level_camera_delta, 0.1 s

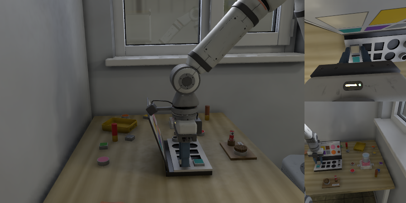R 82 337 658, 1 100 0, -3 0 100, 34. Base. Camera 377, -1 25 97, 100 2 0

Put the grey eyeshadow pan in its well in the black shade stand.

R496474520500491500510 B500500500
